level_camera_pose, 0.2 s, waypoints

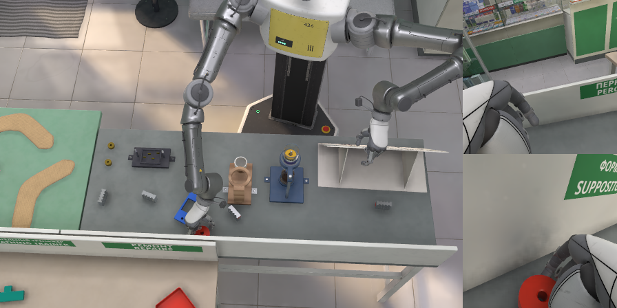R -161 1997 661, 22 92 -33, -84 1 -54, 36, tips 13 15 127, 16 86 128, 7 48 72, -11 44 63. L 408 1663 842, -34 94 -6, -18 0 98, 38, tips 13 -13 128, 16 -89 129, 7 -47 80, -11 -43 71. Base. Camera 2812, -2 89 45, 100 2 0
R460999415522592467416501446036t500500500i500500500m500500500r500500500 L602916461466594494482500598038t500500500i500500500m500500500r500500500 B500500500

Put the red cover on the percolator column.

R460999416522592467416501446021t500509498i501491499m500500497r500500498 L602916460466594494482500598039
